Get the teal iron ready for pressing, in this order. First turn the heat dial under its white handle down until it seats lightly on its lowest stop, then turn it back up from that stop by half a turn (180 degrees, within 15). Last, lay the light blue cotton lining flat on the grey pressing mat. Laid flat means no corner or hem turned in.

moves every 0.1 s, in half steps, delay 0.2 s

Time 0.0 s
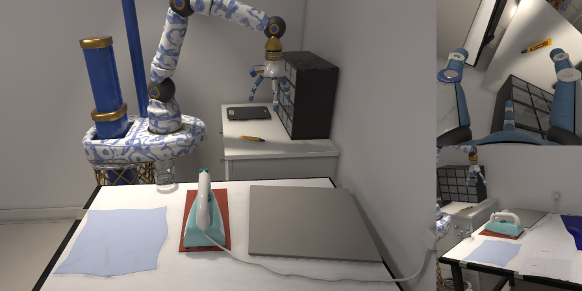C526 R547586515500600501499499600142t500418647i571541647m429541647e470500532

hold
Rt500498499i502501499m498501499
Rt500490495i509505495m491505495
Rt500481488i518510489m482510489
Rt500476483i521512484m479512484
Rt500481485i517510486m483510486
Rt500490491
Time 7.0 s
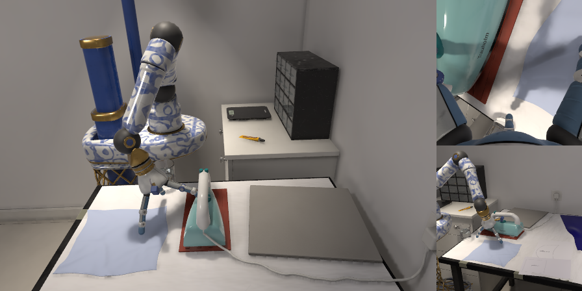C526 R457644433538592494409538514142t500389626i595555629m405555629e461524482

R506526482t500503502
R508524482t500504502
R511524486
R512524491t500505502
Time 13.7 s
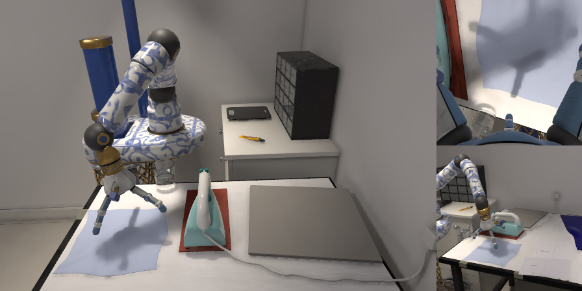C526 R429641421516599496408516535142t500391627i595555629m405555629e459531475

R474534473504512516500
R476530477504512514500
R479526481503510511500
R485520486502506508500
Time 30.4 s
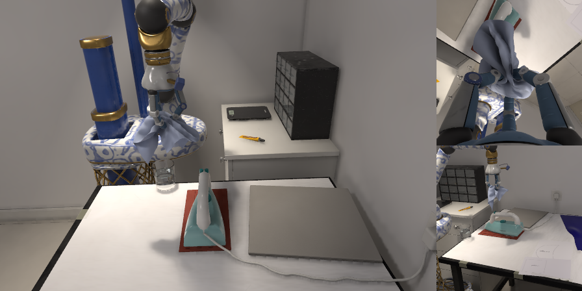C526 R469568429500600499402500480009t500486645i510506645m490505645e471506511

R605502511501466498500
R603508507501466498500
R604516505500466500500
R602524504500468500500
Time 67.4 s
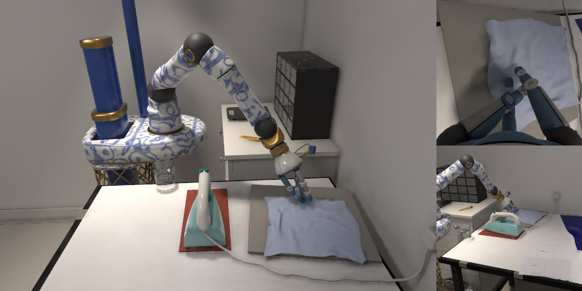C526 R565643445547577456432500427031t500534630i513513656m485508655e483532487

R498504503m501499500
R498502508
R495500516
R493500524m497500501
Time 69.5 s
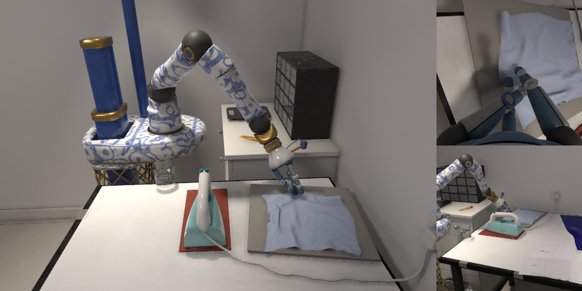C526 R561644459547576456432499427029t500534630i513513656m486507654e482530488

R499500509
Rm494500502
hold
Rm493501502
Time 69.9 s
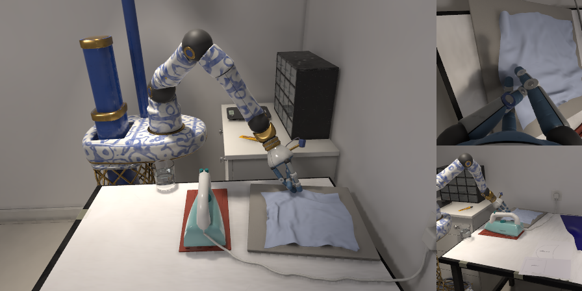C526 R561644461547576456432499427029t500534630i513513656m486507654e482530488

Rm491502502
R501492498
R500476496
R508462479498500496500m495501501
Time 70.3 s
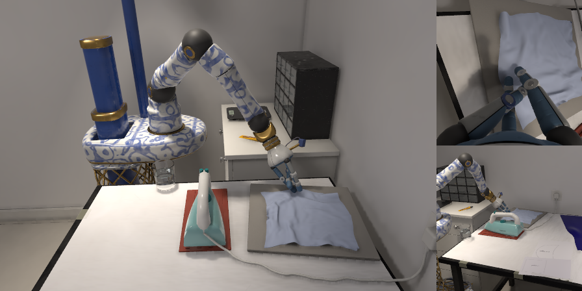C526 R561643461547577456432500427030t500534630i513513656m484507656e482529489

R519458456496502495500m502501500
R528466433494504494500m505500499
R534478423494504494500m505500499
R535488416494504494500
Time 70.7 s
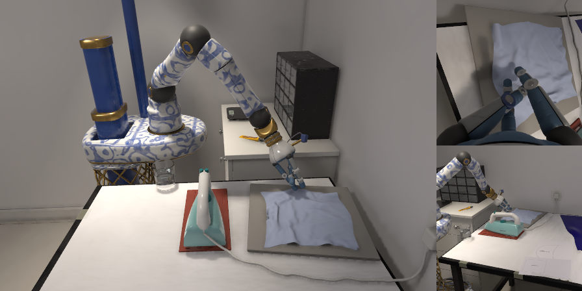C526 R564636455548575454431500427033t500534630i513513656m480509657e482526491

R535492414494504494500e516534481
R534494415494506494500e517538480
R530500413494506494500
R528506412492504493500
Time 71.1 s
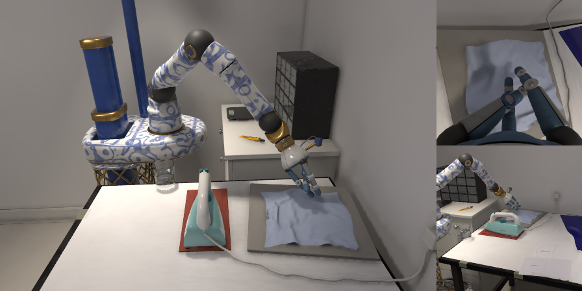C526 R571634437550571450429500429031t500534630i513513656m484508656e485533488

R525510410492504493500
R522510411494506494500
R524510412494506494500
R526514416493504496500e524574486
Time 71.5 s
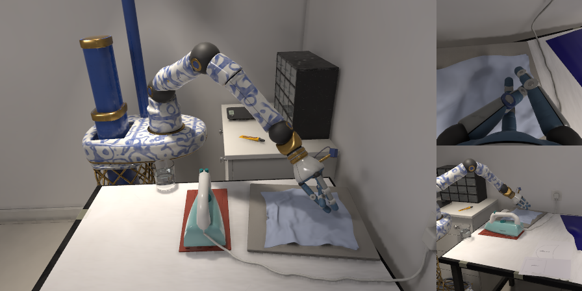C526 R577635419551567445427500432031t500534630i513513656m484508656e491544485

R530520425493502496500
R524526444
R510528471499502497500
R503522490
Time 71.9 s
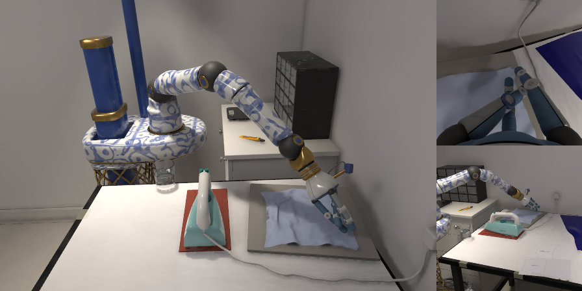C526 R583639403551564442425499434031t500534630i513513656m484508656e494560480

hold
hold
hold
hold
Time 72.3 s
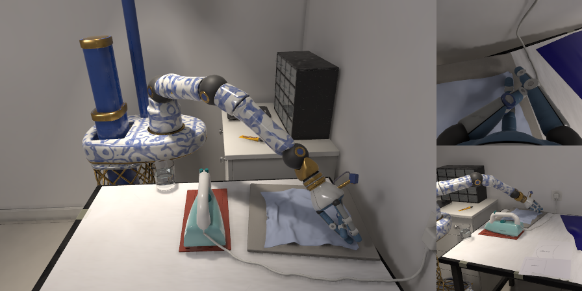C526 R584643401551563442425500434031t500534630i513513656m484508656e494563480

R505504496
R507508492
R506508490
R505502491
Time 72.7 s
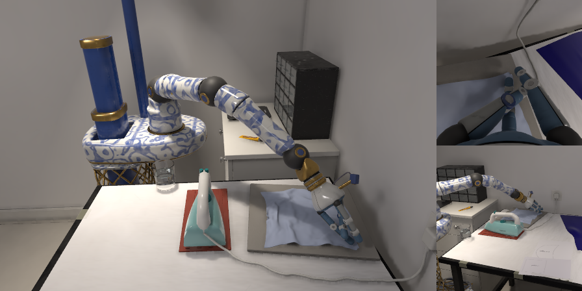C526 R585644400551563442425500434031t500534630i513513656m484508656e494566479

R504500493
R505496491
R505496491
R505496491
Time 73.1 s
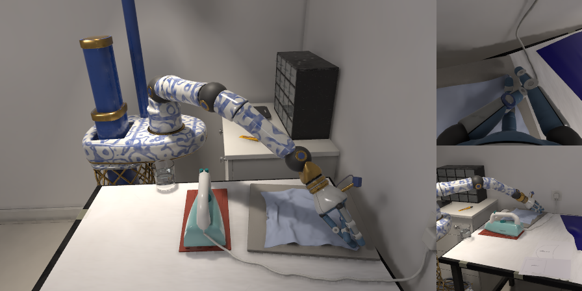C526 R586644398551563442425500434031t500534630i513513656m484508656e493569478

R506494490
R509494489
R510498487
R511500486498500499500
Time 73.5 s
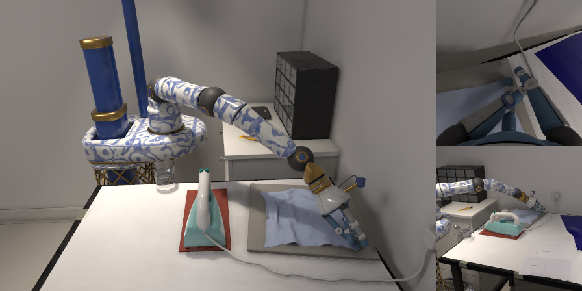C526 R587643396551563442425500434031t500534630i513513656m484508656e493574478

R514498485
R509500484
R504494486
R504480493
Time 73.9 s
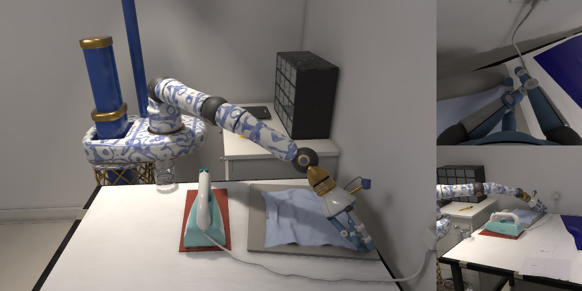C526 R589643393551563442425500434031t500534630i513513656m484508656e496584480

R500466507
R491460520
R475462531
R469468540
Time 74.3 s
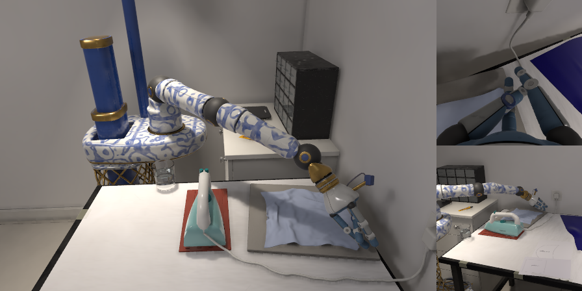C526 R589637394551563441425500434031t500534630i513513656m484508656e494576478

R477480531
R489490514
hold
R500500500502500501500
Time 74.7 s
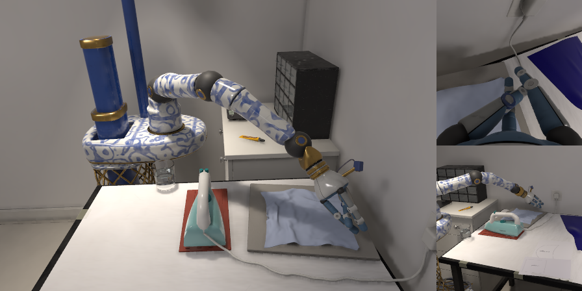C526 R585632400551562441425500434031t500534630i513513656m484508656e491559479

hold
hold
hold
R499500502e490506489
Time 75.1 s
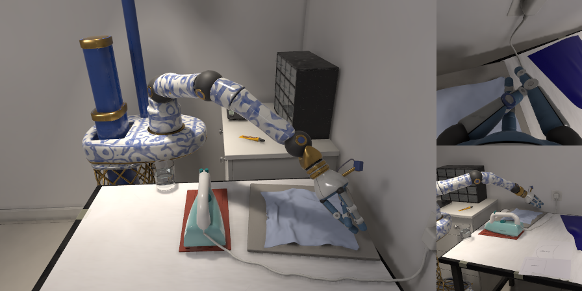C526 R585632400551563442425500434031t500534630i513513656m484508656e491559478

Re478516478
Re470524473
Re470530473
Re470538473
R501500498e472544477
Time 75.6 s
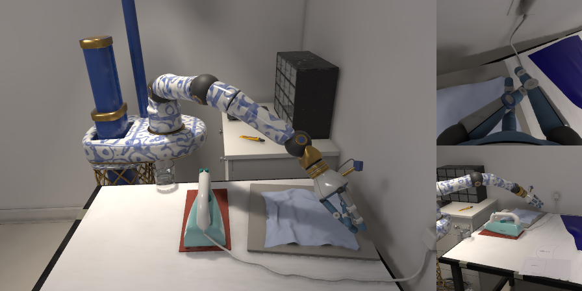C526 R585632400551563442425500434031t500534630i513513656m484508656e485564473

Re476544481
Re477548484
Re480552486
R499498497
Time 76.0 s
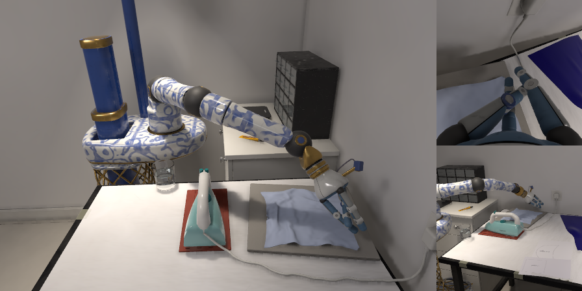C526 R585632400551563442425500434031t500534630i513513656m484508656e480573469

R501498498498500499500
R502498501e491556499
Re490596501
R494500494e496590507
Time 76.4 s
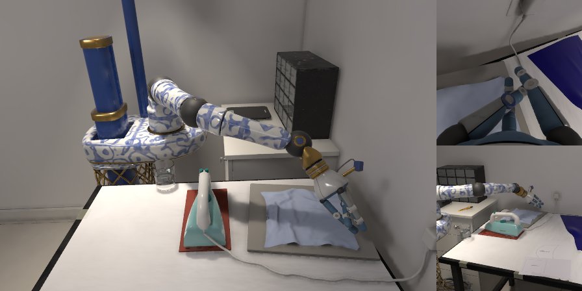C526 R585632400551563442425500434031t500534630i513513656m484508656e478581468

Re505564512
Re511556516
Re516554521
R500502500e516550524
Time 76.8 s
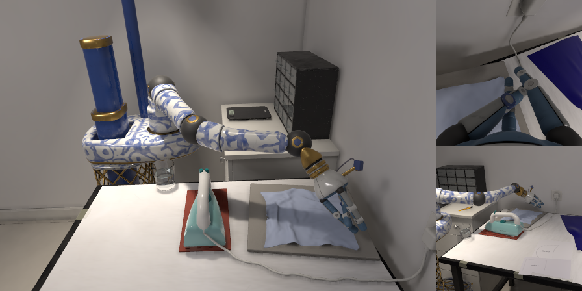C526 R585632400551563442425500434031t500534630i513513656m484508656e479596470

R498514499e511534516
R499534502e499518506
R501544503e496510500
R501546498e499502497
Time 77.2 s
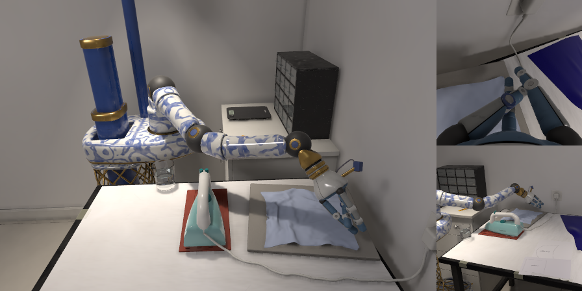C526 R585634400551563442425500434031t500534630i513513656m484508656e480604473

R504536493e504494500
R505522491e511490502
R505512491e512488503
R508504491e514484504
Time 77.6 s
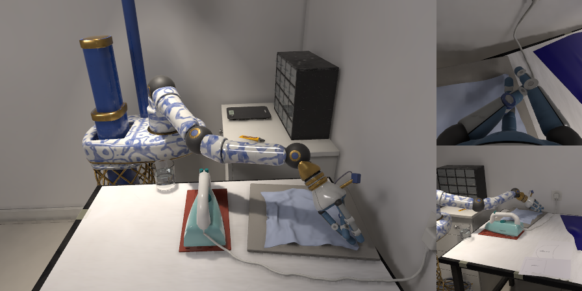C526 R585643399551563442425500434031t500534630i513513656m484508656e481603474

R509500489
R507500488
R508498486
R510498487
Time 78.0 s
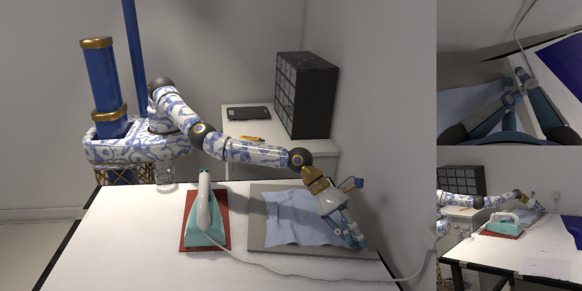C526 R587644397551563442425500434031t500534630i513513656m484508656e485600475

R510500487
R508500486
R508500491
R506498494
